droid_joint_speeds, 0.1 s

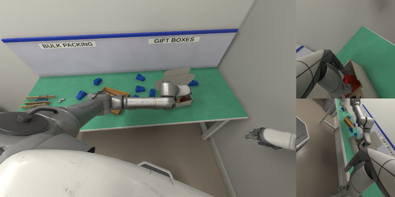R joints -2 80 -19 122 95 -42 -63, 463 -401 114, 27 -1 -96, 19 98 4, 25, tips 14 22 134, 16 80 135, 7 47 80, -11 43 71. L joints 39 25 -64 94 13 -43 23, 652 -33 60, 35 -3 -94, -55 81 -23, 14, tips 15 -29 134, 16 -69 135, 7 -49 68, -11 -46 60. Torso joints 666. Base. Head 20 54. Camera 123 23 700, 55 20 -81, 34 -94 0

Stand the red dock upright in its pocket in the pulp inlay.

[-0.01, 0.01, 0.00, 0.01, -0.01, 0.01, 0.01, 0.76, 0.000, 0.000, 0.000, 0.000, 0.000, 0.000, 0.000, 0.000, 0.000, 0.000, 0.000, 0.000, 0.27, -0.04, -0.09, -0.13, 0.55, -0.25, -0.06, 1.00, 0.000, 0.000, 0.000, 0.000, 0.000, 0.000, 0.000, 0.000, 0.000, 0.000, 0.000, 0.000, 0.000, 0.000, 0.000, 0.00, 0.00, 0.00]
